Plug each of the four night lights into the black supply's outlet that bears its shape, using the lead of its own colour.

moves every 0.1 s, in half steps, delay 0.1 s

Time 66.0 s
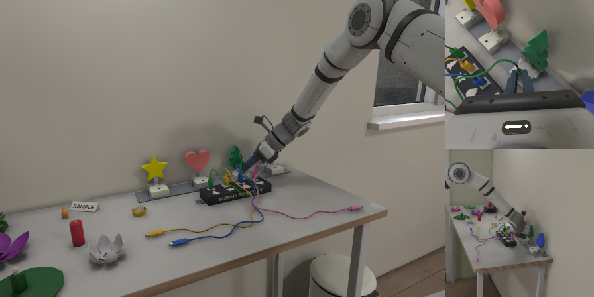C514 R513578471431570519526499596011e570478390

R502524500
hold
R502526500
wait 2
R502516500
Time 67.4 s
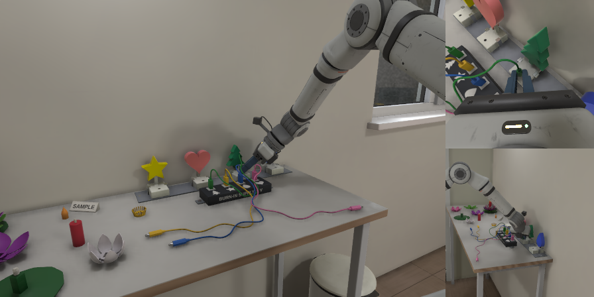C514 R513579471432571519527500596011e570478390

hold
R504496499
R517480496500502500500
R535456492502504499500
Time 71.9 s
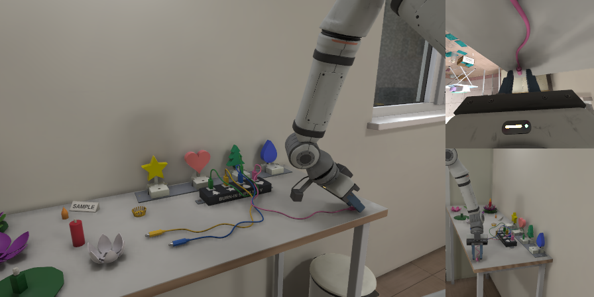C514 R583585414569571516477500597027e559459370

R500500500
hold
hold
hold
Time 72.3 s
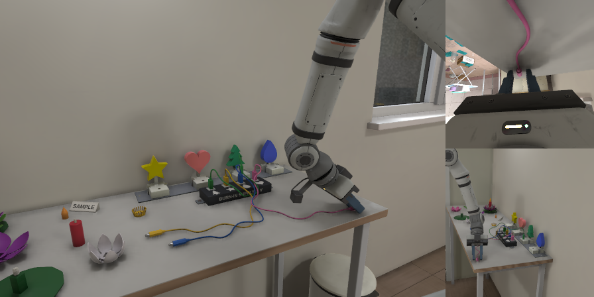C514 R583586414569571516477500597027e559460371

hold
hold
R500500500500500500473
hold
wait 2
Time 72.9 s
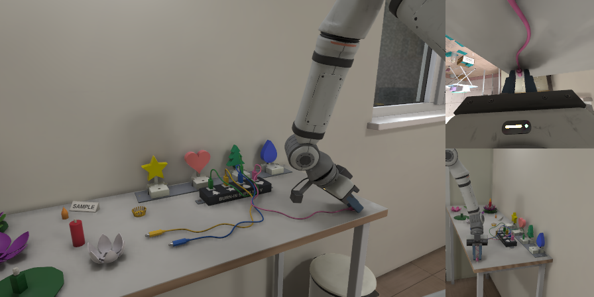C514 R583586414569571516477500597014e559460371

hold
hold
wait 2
R500472498509504504500
R500442498519510509500
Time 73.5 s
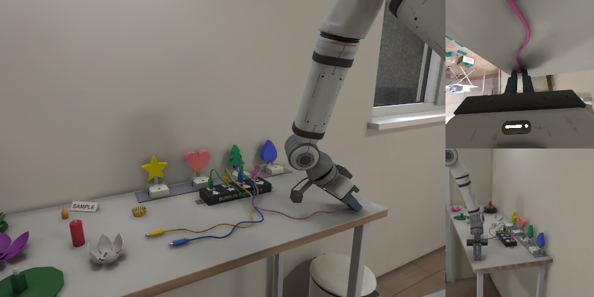C514 R583586414569571516477500597010e559460371

R498410500534518514500
R491396502545526517500
R473396510551528520500
R453408517550528524500
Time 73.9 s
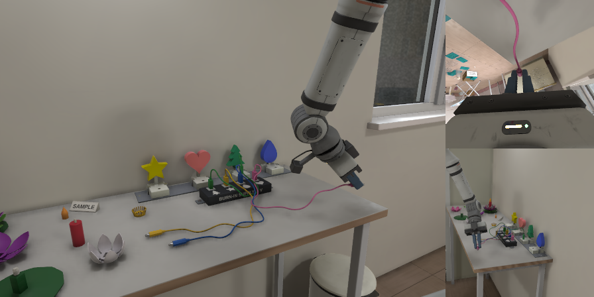C514 R581567414564572526493472596010e565448357

R429430530549528526500
R411450538548528530500
R400470542548528532500
R397480543545530534500
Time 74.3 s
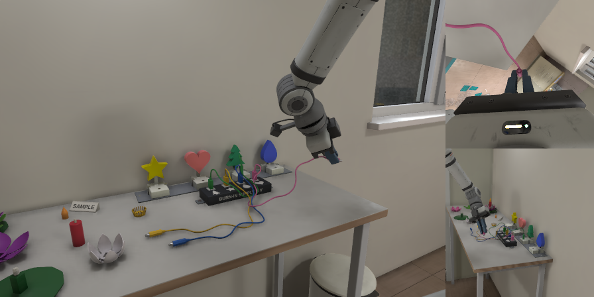C514 R568555420557573538516445582010e567442346

R397488543541532535500
R398492541539534536500
R400496542539536536500
R402500540538536538500
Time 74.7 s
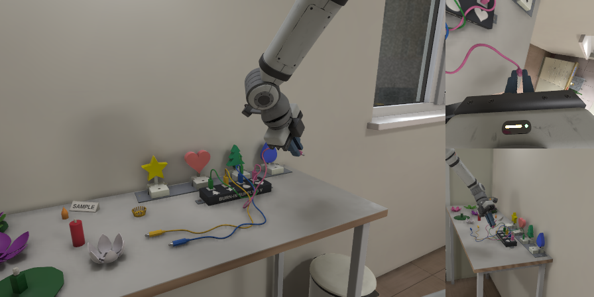C514 R547551429550573548547432555010e559445348

R402504540536536539500
R402504540536534539500
R400504542533534541500
R400506542533536543500
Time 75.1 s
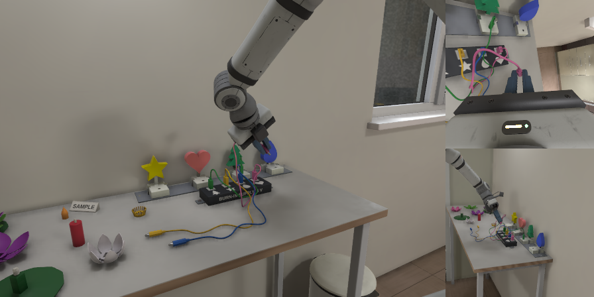C514 R524552438542572555578440517010e550451352

R399508544531536544500
R397512543531534544500
R395518545529534544500
R393528544527534543500
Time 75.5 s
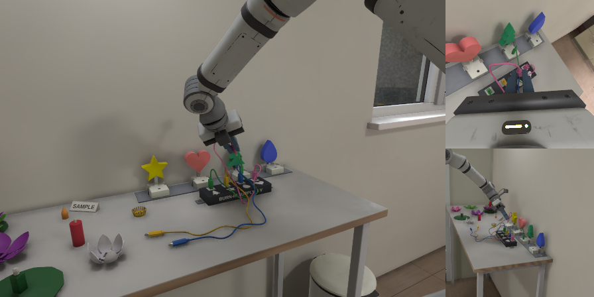C514 R503554447535571561593467484010e540460357

R401552542523532541500
R415572537518528535500
R443574525513520524500
R468558515507512512500
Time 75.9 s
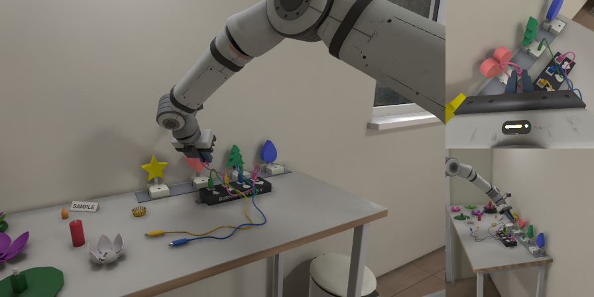C514 R485563455531571564592494462010e528477363

R488532505
hold
hold
hold
hold
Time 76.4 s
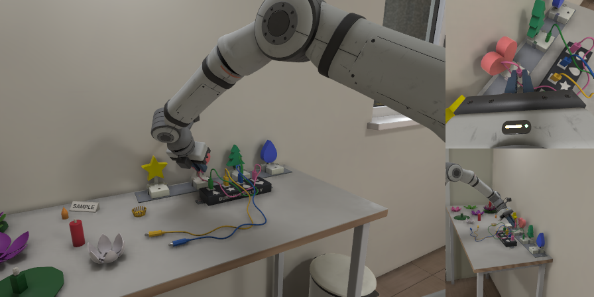C514 R481571457530570564590500457010e524484366

hold
R500506502
R499514504
R501518504
R501516504
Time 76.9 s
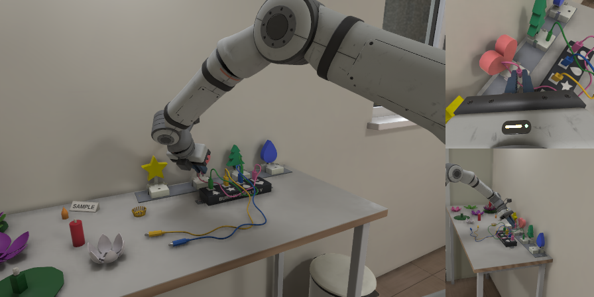C514 R481573457530570564590500457010e523485366

R500512502
R500510500
R500510500
R500510500
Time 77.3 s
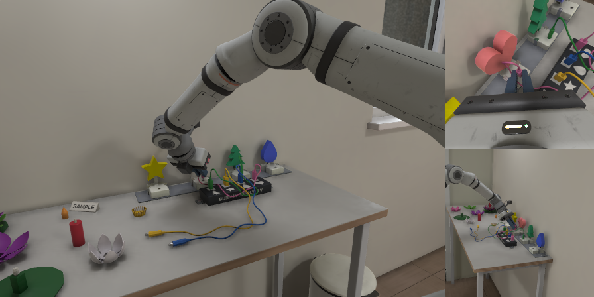C514 R481576457530570564590500457010e523487367

R500510500
R500508500
R500508500
hold
